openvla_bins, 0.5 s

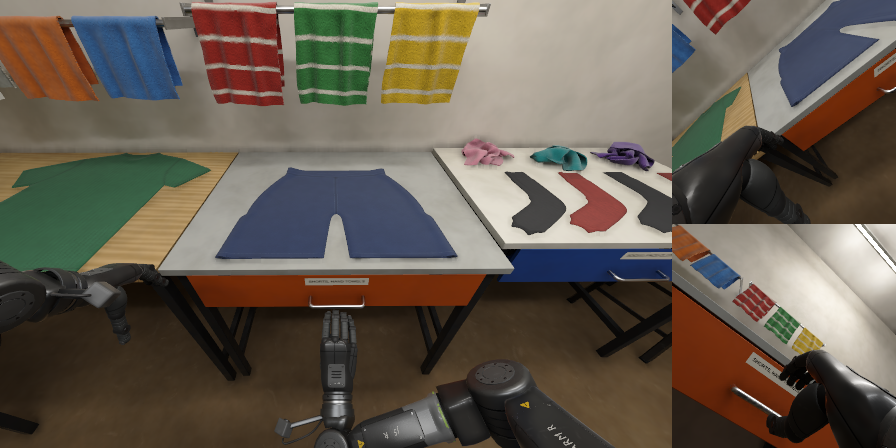R -12 252 595, 0 -29 96, 0 -96 -29, 50, tips 15 14 124, 21 80 125, 4 79 125, -12 80 122, -28 81 109. L -370 160 473, 0 77 64, 0 64 -77, 96, tips 15 12 123, 21 -106 124, 4 -106 125, -13 -107 122, -28 -104 102. Base. Head 0 32. Camera 653, 0 -76 -64

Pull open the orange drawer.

128 131 138 141 129 129 134 128 128 128 128 128 128 128 128 128 128 128 128 128 128 128 128 128 128 128 128 128 255 128 128 128 128 128 128 128 128 128 128 128 128 128 128 128 128 128 128 128 128
